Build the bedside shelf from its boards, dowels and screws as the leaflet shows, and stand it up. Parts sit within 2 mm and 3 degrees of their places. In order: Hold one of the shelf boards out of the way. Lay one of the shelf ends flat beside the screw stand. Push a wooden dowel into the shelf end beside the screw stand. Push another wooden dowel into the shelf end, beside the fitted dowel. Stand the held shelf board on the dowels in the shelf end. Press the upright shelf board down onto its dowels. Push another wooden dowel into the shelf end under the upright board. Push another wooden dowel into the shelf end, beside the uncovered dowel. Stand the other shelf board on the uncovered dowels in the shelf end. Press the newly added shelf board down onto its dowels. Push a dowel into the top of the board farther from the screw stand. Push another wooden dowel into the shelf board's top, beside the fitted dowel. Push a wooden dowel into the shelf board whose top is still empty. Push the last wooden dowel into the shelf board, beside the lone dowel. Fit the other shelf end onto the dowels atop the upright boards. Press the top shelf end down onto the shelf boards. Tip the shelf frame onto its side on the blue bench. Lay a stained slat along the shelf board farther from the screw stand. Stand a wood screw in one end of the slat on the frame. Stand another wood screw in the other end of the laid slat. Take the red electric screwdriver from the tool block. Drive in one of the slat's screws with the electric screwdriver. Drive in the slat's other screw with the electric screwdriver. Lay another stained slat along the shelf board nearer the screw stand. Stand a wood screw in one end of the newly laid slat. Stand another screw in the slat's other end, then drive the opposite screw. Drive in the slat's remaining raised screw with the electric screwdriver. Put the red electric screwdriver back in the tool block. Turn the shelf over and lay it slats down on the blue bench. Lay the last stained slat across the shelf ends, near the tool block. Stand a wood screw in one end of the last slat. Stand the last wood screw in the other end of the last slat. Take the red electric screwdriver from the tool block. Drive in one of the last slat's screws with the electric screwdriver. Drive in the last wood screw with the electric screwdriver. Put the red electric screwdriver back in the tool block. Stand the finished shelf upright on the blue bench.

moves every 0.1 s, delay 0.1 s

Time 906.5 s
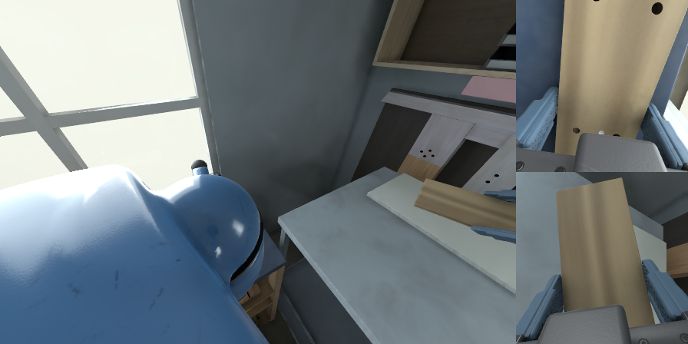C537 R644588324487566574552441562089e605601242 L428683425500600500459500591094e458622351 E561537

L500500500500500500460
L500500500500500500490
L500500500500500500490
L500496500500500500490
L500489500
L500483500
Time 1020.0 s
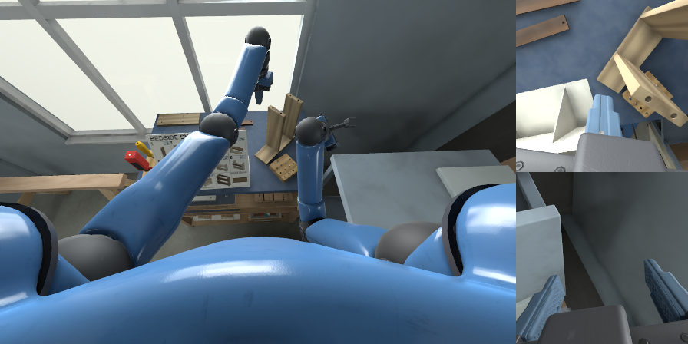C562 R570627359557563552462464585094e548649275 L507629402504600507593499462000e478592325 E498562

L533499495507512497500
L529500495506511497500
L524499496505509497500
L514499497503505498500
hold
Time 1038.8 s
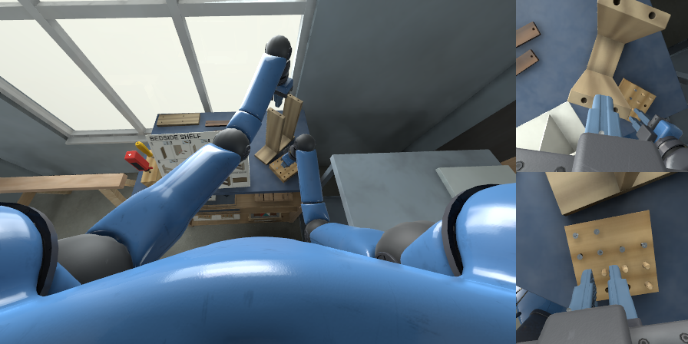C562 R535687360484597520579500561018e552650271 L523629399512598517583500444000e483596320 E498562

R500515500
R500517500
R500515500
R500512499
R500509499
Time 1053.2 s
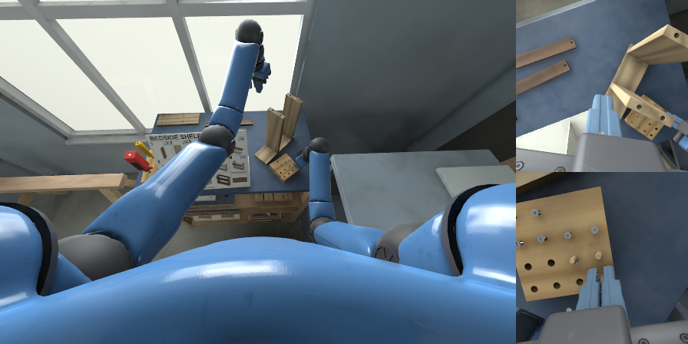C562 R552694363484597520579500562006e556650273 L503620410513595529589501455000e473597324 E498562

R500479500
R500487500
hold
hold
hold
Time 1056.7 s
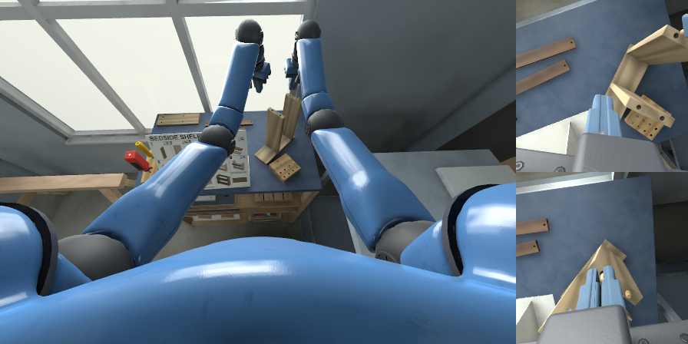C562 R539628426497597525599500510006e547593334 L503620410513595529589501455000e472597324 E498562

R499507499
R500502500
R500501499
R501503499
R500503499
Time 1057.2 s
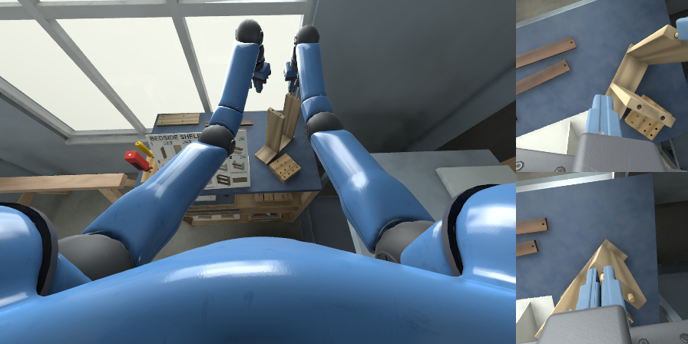C562 R539631425497597525599500510006e547594333 L503620410513595529589501455000e473597324 E498562

R500504500
R500506500
R500507499
R500507499500500501500
hold
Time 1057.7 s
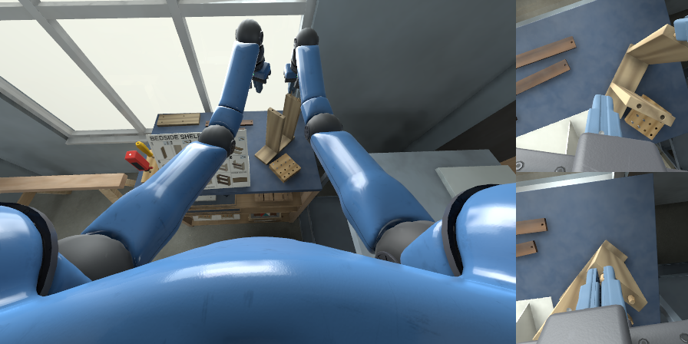C562 R539632426498596526599500510006e547595334 L503620410513595529589501455000e473597325 E498562

hold
hold
R500503499
R500501499499500500514
R500500499499500500510
hold
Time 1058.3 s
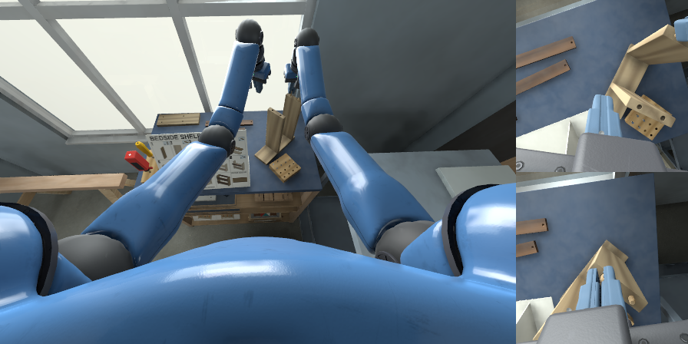C562 R539632425497596526599500510006e547596333 L503620410513595529589501455000e473597324 E498562

hold
hold
hold
R500498500
R500493500
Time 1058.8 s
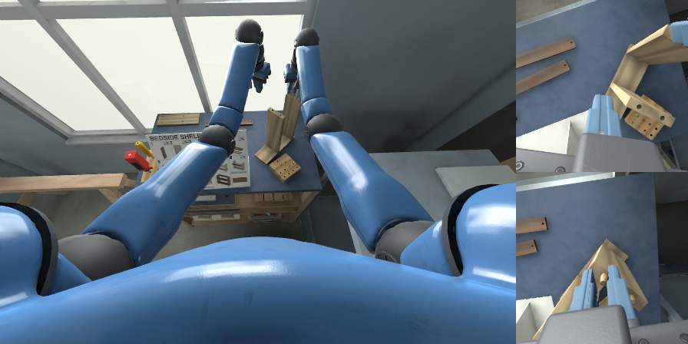C562 R539632425497597526599500510016e547595333 L503620410513595529589501455000e473597324 E498562

R500488500
R500491500
hold
hold
R500499500500500500484
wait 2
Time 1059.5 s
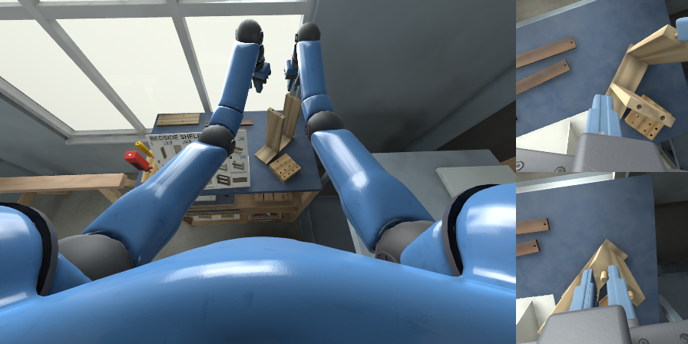C562 R539629425497597525599500510016e547594334 L503620410513595529589501455000e473597324 E498562

hold
hold
hold
R500500499
R500504499
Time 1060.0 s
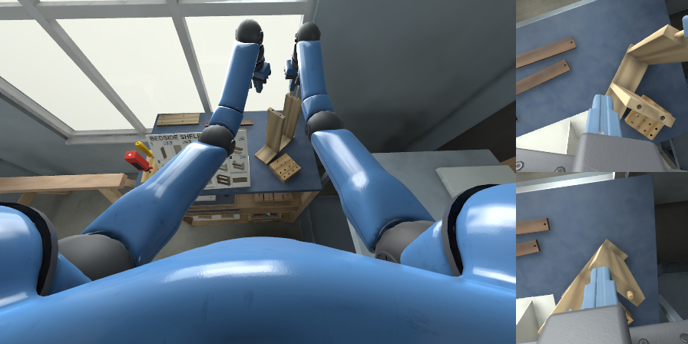C562 R539629425497597526599500510000e547594334 L503620410513595529589501455000e473597324 E498562

R500508500
R500510500
R500511500
R500516501
R501519502
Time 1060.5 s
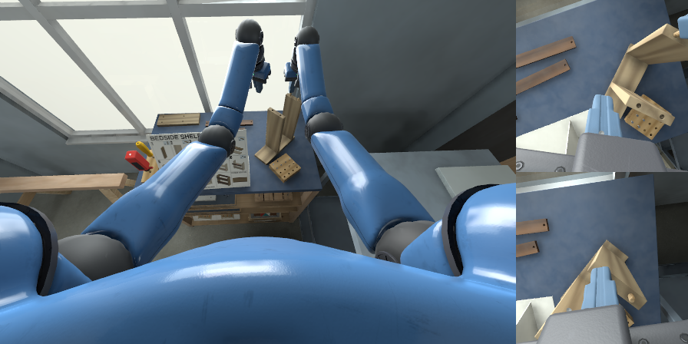C562 R539631426497596527599500510000e547595334 L503619410513595529589501455000e473597325 E498562

R501522502
R501525502
R501528503
R501530503
R501529502
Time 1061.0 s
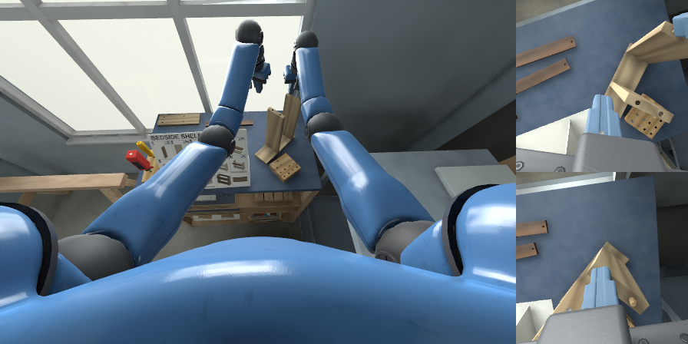C562 R539634428497596528599500510000e548595336 L503619411514595529589501455000e473597326 E498562

hold
hold
R501521502
R501513500
R500506500
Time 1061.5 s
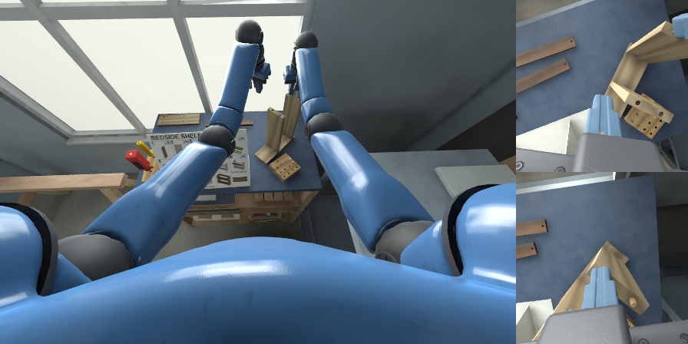C562 R539634427497596527599500510000e548595335 L503619411514595529589501455000e473597326 E498562

R500498499
R500487499
R500478499
R500483498
hold
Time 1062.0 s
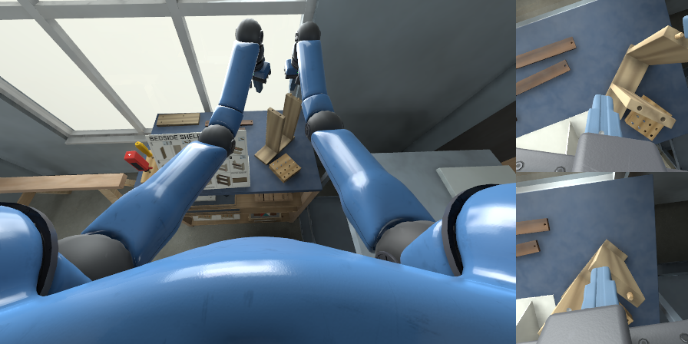C562 R539628425497597526599500510000e547594333 L503620410513595528589501455000e473597324 E498562

hold
hold
hold
hold
L508509491504502498518
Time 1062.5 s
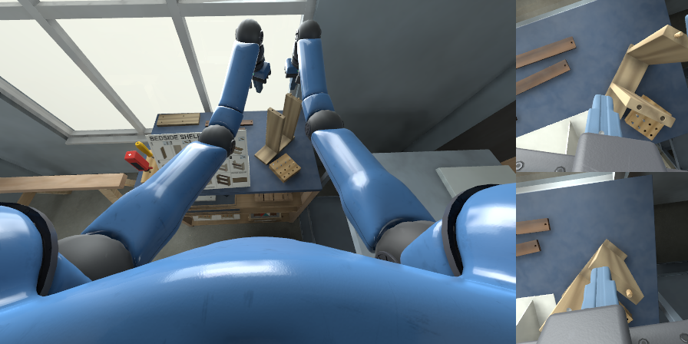C562 R539628425497597525599500510000e547593334 L503620410513595528589501455000e472597324 E498562

L515518480508503496500
L517522471509504494500
L517522466509505493500
L515522461509505494500
L513521458508505494500
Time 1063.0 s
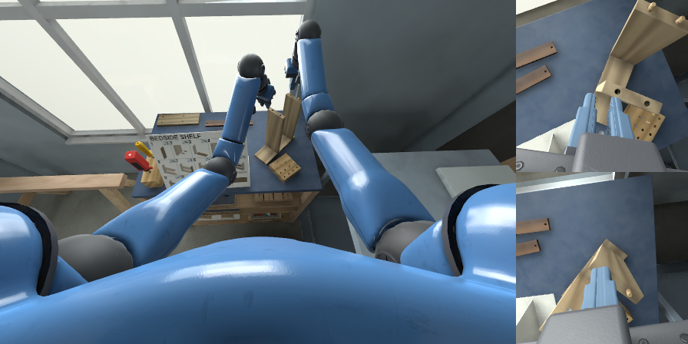C562 R539628425497597525599500510000e547593334 L511630397525588541586500449018e472618312 E498562

L511520456506505494500
L511520455504505494500
L512523456502506496500
L514529461499506497500
L518537472495506499500
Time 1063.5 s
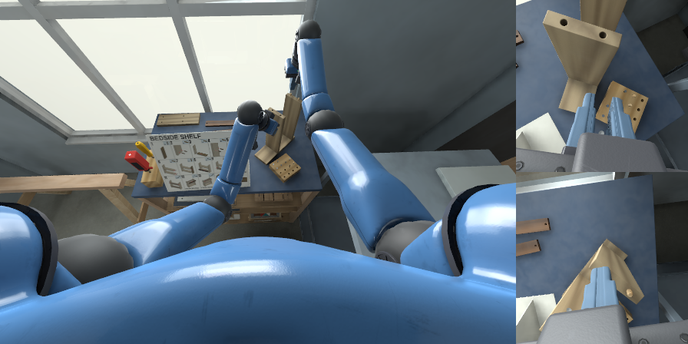C562 R539628425497597525599500510000e547593334 L517642372537581545580497440018e468639288 E498562

R500500500 L521542484493506503500
L523544494492506505500
L525545500491506507500
L526543502492506508500
L525541502493507509500
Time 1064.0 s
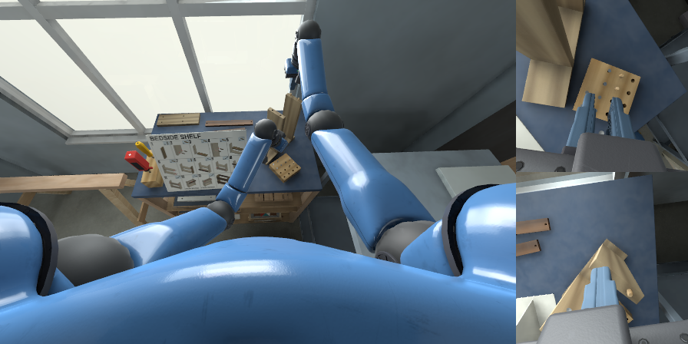C562 R539628425497597526599500510000e547593334 L530666366534589529573494432018e470640284 E498562

L524538499494507509500
L523534497496508509500
L520529495497508509500
L515522494498507507500
L508512496500504504500
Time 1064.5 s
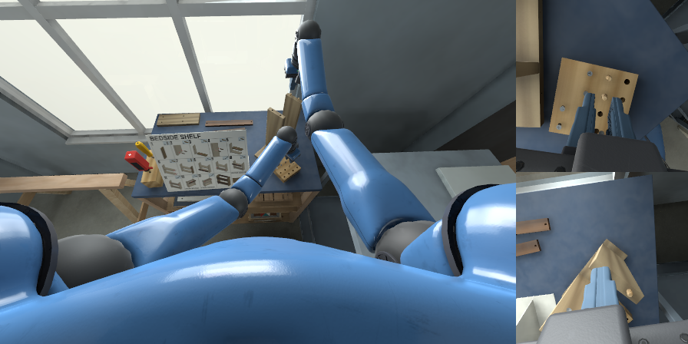C562 R539628425497597526599500510000e547593334 L542686365522596516563499423018e481632291 E498562

hold
hold
hold
hold
hold
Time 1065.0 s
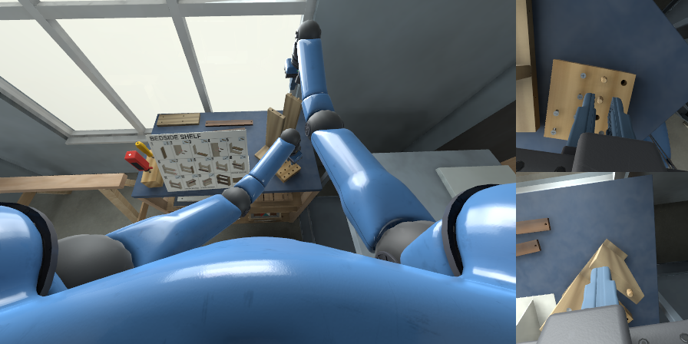C562 R539628425497597526599500510000e547593334 L544687365520597516562500421018e483630292 E498562

L501500500
L501500501
hold
hold
hold
L499507499
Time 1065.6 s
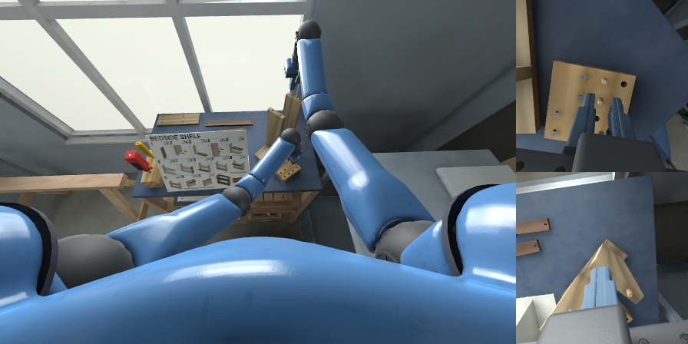C562 R539628425497597525599500510000e547593334 L544687365520597516562500421018e483630292 E498562

L499515498499500499500
L500517498
L500515499
L500512499
L500509500
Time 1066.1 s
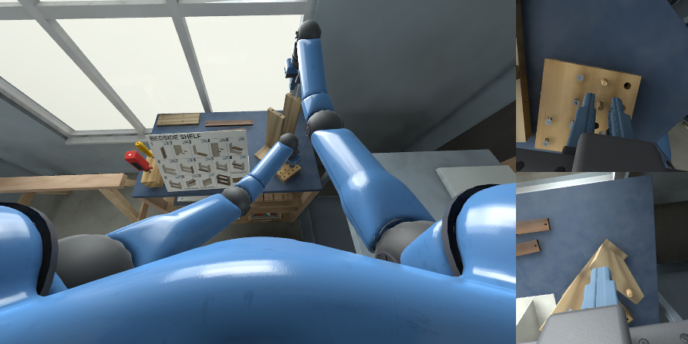C562 R539628425497597525599500510000e547593334 L544695364521597515562499421018e483630292 E498562

hold
L500500500
L499500499500501500482
hold
hold
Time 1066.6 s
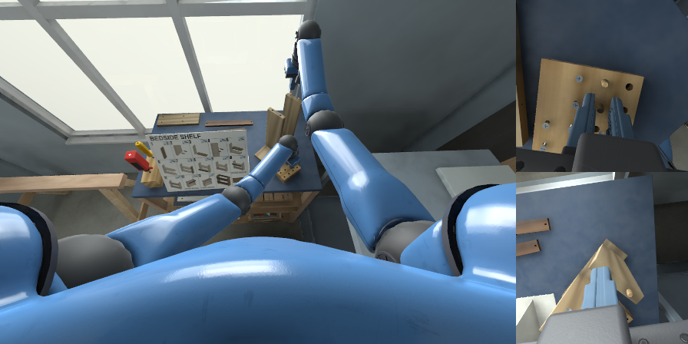C562 R539628425497597525599500510000e547593334 L543697364521597515561499421018e483630292 E498562

hold
hold
hold
L501498500
L500490500
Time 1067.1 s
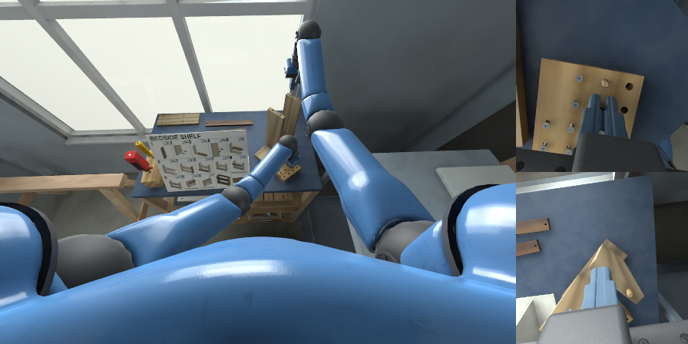C562 R539628425497597525599500510000e547593334 L543697364521597515561499421006e483630292 E498562

L500481500
L500478500
L500479499
L500487499
hold
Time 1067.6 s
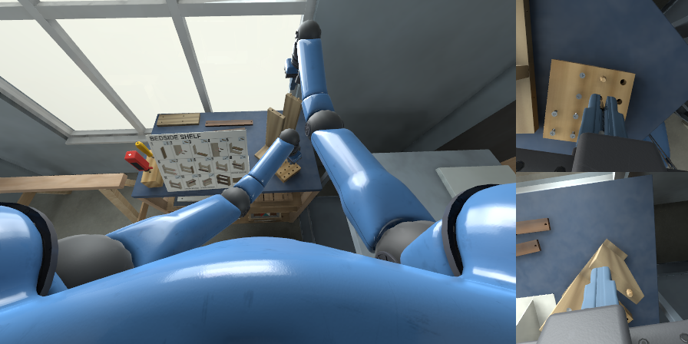C562 R539628425497597525599500510000e547593334 L544687364521597515561499421006e483631292 E498562

hold
hold
R515493502502503500500 L502486506501499499500
R530487504505505500500 L504471511502499497500
R536485504505505500500 L504463513502499497500
R536486504505505501500 L504460514502498496500
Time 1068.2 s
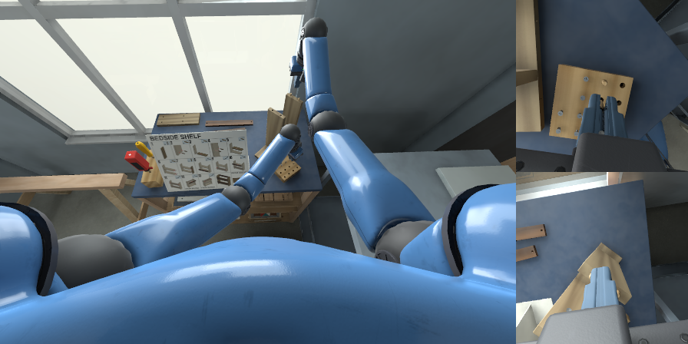C562 R546625426498596529600500506000e551594334 L545681367523596517562499421006e484629293 E498562

R535486505505506501500 L503456514502498496500
R532487504504505500500 L501454514501498496500
R519491502503503499500 L500453514501498495500
L499453514502497495500
L497453514502496496500
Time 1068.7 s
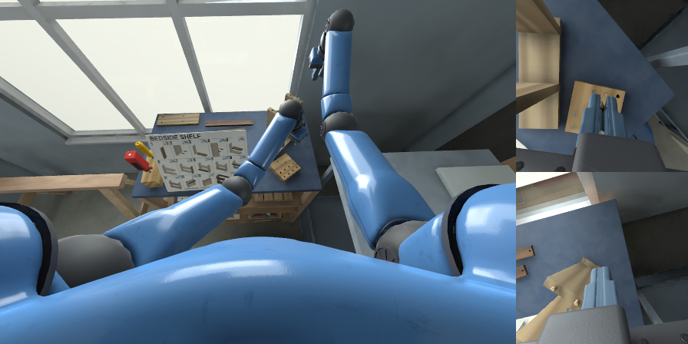C562 R562618429500593537600501498000e558595333 L545656375530593521564496424006e484624299 E498562

R499499500500500500500 L495453514501495496500
L493453516500494496500
L491457518499492496500
L486467521497489498500
L481480523495488502500
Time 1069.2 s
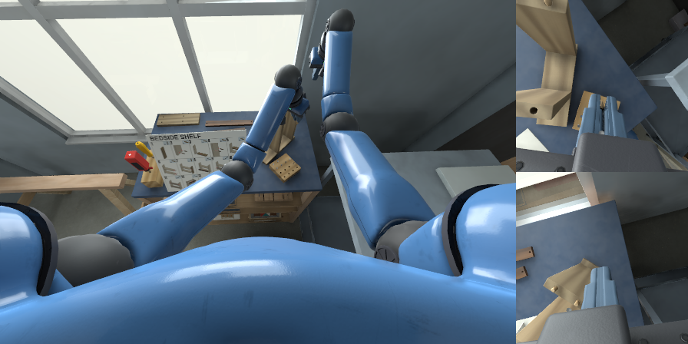C562 R562618429501593537600500498000e558595334 L542630384535590526572492431006e485614308 E498562

L475494521495490506500
L472504515495493509500
L474506509497497510500
L479504504498500510500
L488502501
